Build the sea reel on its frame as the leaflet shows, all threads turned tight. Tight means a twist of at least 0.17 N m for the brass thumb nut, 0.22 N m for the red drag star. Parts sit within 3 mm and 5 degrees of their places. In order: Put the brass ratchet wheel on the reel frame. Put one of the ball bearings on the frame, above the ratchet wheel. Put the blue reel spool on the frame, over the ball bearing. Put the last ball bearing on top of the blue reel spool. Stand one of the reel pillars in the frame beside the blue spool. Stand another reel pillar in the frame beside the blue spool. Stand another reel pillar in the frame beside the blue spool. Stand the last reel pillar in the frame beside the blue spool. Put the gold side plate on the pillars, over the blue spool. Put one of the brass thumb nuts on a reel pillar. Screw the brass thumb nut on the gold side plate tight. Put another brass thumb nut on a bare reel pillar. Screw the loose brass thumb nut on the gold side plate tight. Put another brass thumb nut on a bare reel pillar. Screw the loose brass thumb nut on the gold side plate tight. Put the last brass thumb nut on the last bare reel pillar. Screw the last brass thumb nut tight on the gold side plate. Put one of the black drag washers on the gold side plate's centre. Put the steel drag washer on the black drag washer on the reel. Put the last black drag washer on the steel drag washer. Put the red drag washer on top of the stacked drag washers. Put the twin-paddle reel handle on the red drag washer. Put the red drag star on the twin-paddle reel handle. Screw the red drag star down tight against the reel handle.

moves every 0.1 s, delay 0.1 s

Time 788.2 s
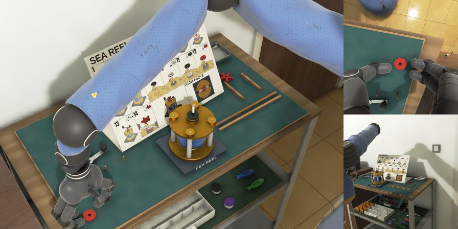C546 R446754401500600500426500432041t500467658i515531660m485531660e525621461

R500505499
R500505499
R501505499
R501504499
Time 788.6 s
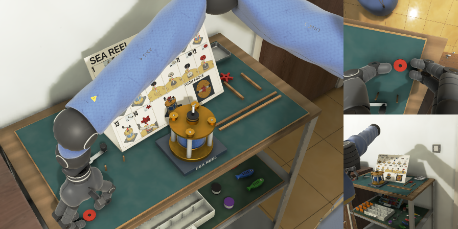C546 R446757401501600500426500432041t500467658i515531660m485531660e524623460

R500504500
R500503500
R501499499
R501498500i500501501m500501501
hold
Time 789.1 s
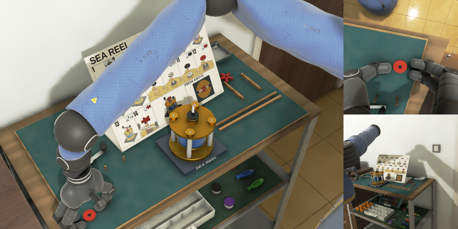C546 R446758400500600500426500432041t500467658i515531660m485531660e524624461

hold
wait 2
Rt500505500i500496500m500496500
Ri500495500m500495500
Rt500505500i500495500m500495500
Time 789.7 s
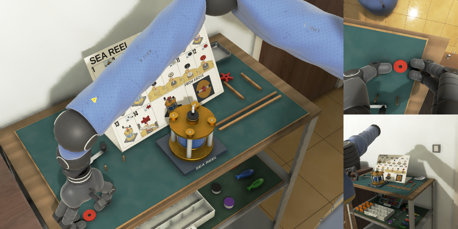C546 R446758401500600500426500432035t500471658i515529660m485529660e524624461

Ri500495500m500495500
Rt500502500i500495500m500495500
Rt500502500i500495500m500495500
Rt500503500i500495500m500495500
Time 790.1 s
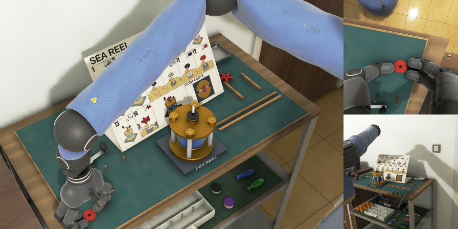C546 R446758401500600500426500432027t500474658i515523660m485523660e524624461

Rt500503500i500495500m500495500
Rt500504500i500495500m500495500
Rt500499500i500501500m500499500
Rt500501499i500499499m500499499
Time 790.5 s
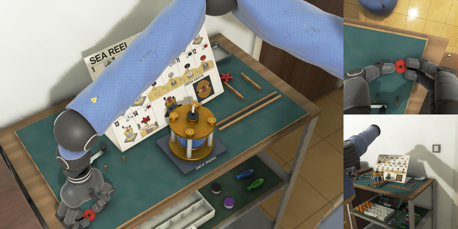C546 R446758401500600500426500432022t500475659i515520661m485520661e524624461

Rt500503498i500497498m500498498
R500498499t500502499i500498499m500499499
R501492499t500503499i500497499m500498499
R502485501500499501500
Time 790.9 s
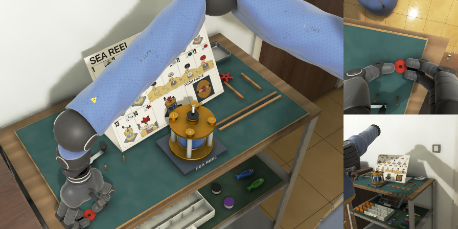C546 R446757401500600500426500432022t500475659i515520660m485519660e524623461

R509478507500495501500
R518474514500490500500
R527472522500484500500e523471521
R532471527500480500500t500504498m500497499
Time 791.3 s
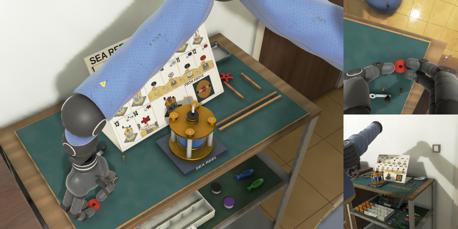C546 R453747406499600500437500422022t500475659i515520660m485519660e531614467

R536471530500479499500i500496499
R537472532500478499500e535469527
R537473532500477499500e536469525
R538473531500477499500e538470524
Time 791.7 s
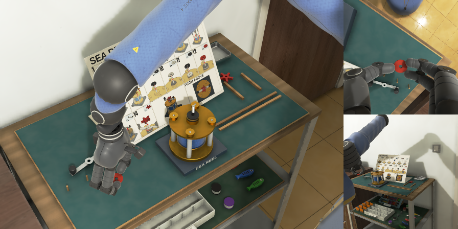C546 R468735420499600500465500406022t500475659i515520661m485519660e547599479

R538474531501478499500i500496498
R537473532501478499500
R537473532500477499500e543474520
R537474531500477499500e544474517
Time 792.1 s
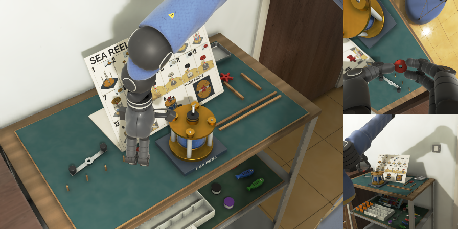C546 R485724434499600500498500400022t500475659i515520661m485519660e566587489

R537474531501478499500e545476516
R536473531501478499500e546478515
R536474531500477499500e547480513
R536475530500478499500e547482512
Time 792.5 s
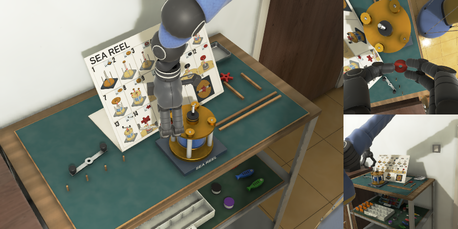C546 R501713447499600500532500405022t500475659i515520661m485519660e587576495

R533480528501480499500e542486510
R528485524501483499500e535490508
R520493517501487499500e524496507
R514500511500491499500e514500505
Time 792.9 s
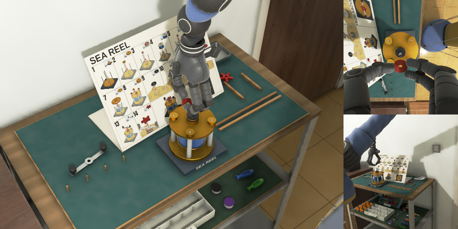C546 R513707458499600500555501417022t500475659i515520661m485519660e603571499

R507506505e504504504
R502508501501499499500e497506504
R500506499e495506503
R500504498e498504503
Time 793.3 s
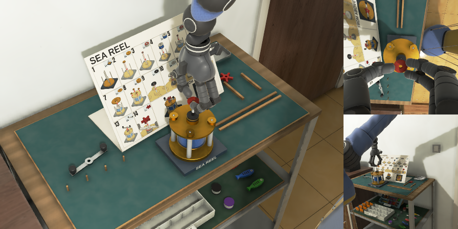C546 R515710460500600500558500419022t500475659i515520661m485519660e603572500

Re500503502
R500499498
hold
hold
hold
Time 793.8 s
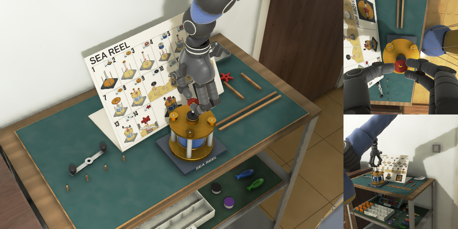C546 R515711460500600500558500419022t500475659i515520661m485519660e603573500

hold
R500499498
R499499497
hold
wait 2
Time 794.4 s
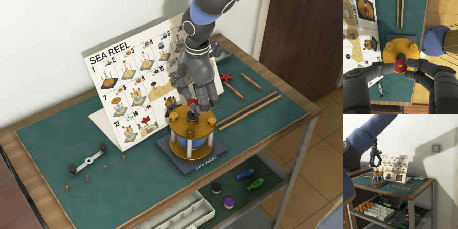C546 R514711459500600500558500419022t500475659i515520661m485519660e603573500

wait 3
R501499499
R501500499
R501502499
R501503498
R500503498
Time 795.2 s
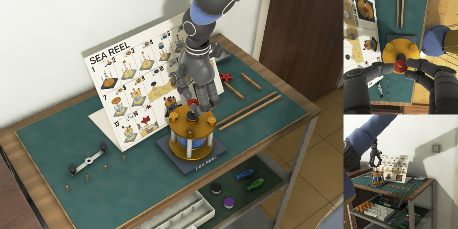C546 R515712459500600500558500419022t500475659i515520661m485519660e603574500

R500503498
R500504499
R500505499
R500505498
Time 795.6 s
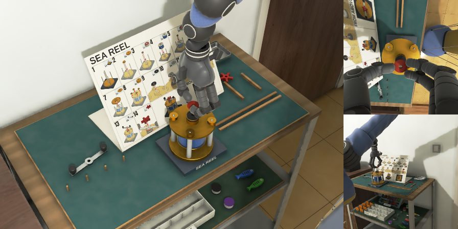C546 R515713459500600500558500419022t500475659i515520661m485519660e602574501

R500505498
R500505498
R500504498
R500504499
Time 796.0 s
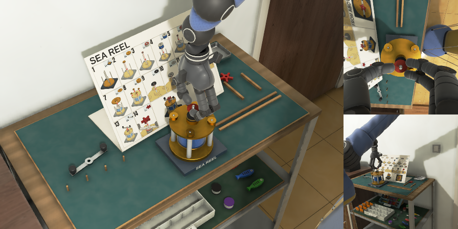C546 R515716459500600500558500419022t500475659i515520661m485519660e600576502

R500504499
R500505499e499503503
R500505498e498503502
R500505498e498504503
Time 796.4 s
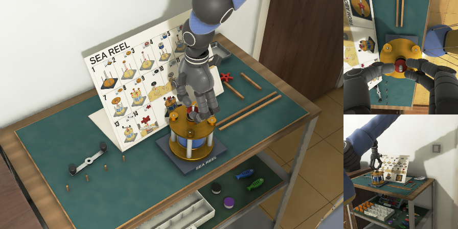C546 R515719459500600500558500419022t500475659i515520661m485519660e599577502

R500505498e499505504
R500505499e499505504
Re500505504
R500501498
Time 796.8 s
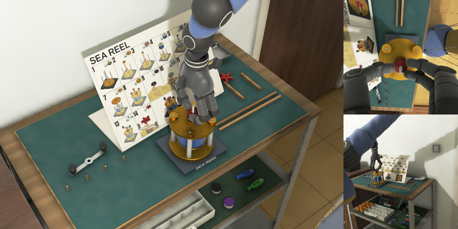C546 R515721459500600500558500419022t500475659i515520661m485518660e599579503

hold
hold
hold
hold
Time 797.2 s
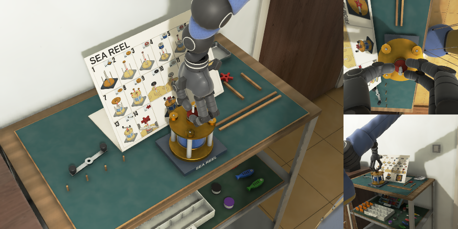C546 R515721459500600500558500419021t500475658i515520660m485518660e598579503

R500498499t500502499i500498499
R500497499t500500501i500499500m500499500
R500490499t500498500i500502500m500502500
R500483498t500497500i500503500m500504500e509492499
R500476498t500495499i500505500m500505500e511488496
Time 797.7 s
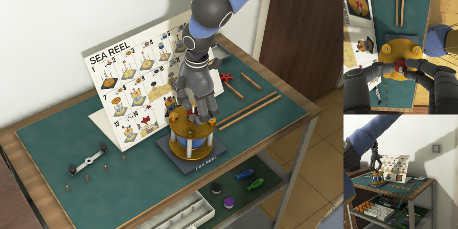C546 R515719460500600500558500419023t500474659i515520660m485519660e600577502

R500474498500501500500t500492500i500509500m500510500e511487495
R496480498500505500500t500495500i500509500m500510500e505492496
R491489497499510500500m500507500e496499497
R483498496500517500500e487506499
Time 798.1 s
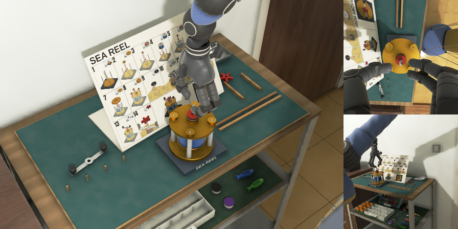C546 R514710459500600500554500416039t500467659i515529660m485529660e602573500

R478503495500524500500e480511500
R475508493500528500500e476515501
R473510493500530500500e473517500
R472512492500532500500e472520500
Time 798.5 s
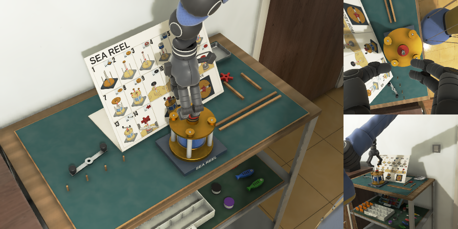C546 R504712457500600500521500402041t500467659i515531660m485531660e592578499

R472513493500532500500e473521501
R472514493500532501500e473522500
R472513493500531501500e474521499
R472514493500532501500e474523499
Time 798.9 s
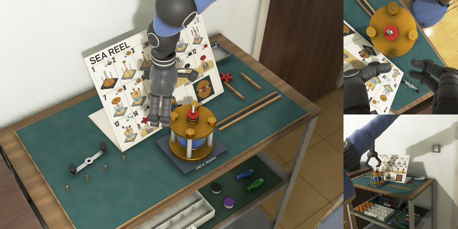C546 R492719455500600500473500404041t500467659i515531660m485531660e580586498

R472513493500532501500e474523498
R472513493500531500500
R473513493500531500500
R473514493501532501500
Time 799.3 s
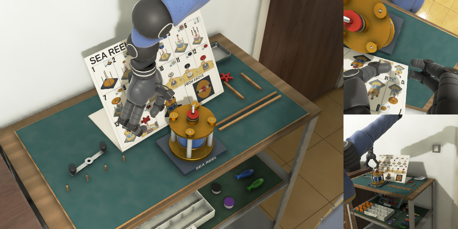C546 R480725453501600499432500427041t500467659i515531660m485531660e568596497

R472513493501532501500e476523494
R472513493500531501500e475523492
R472513493500531501500e476525493
R473513493500532501500e477526493
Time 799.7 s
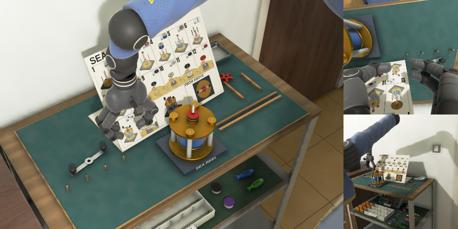C546 R467731451500600500406500466041t500467659i515531660m485531660e558605494

R473514493500532500500e477526491
R472514493500532500500e477527490
R472513493501531501500e477527489
R472514493501531501500e477527488
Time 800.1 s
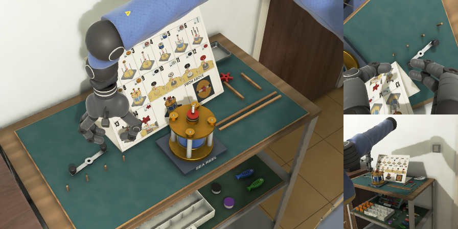C546 R455737448501600499401501514041t500467659i515531660m485531660e548616489

R473515493501531501500e477528487
R475515494500529501500e479526487
R478516494500526501500
R483516495501520501500
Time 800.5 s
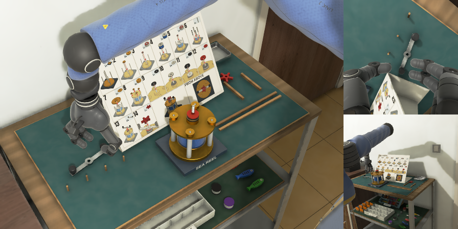C546 R444744446500600499417501555041t500467659i515531660m485531660e540626484

R488516497501514501500
R494513497500507501500
R498509498
R500506499
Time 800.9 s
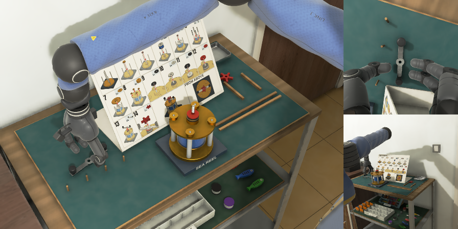C546 R439751445500600500428500569041t500467659i515531660m485531660e537632483

R500504499
hold
hold
hold
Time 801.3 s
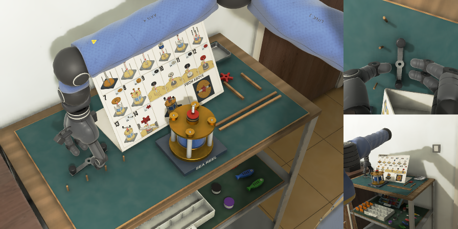C546 R439753445499600500427500569041t500467659i515531660m485531660e537633483

hold
R501499499
hold
R501499499
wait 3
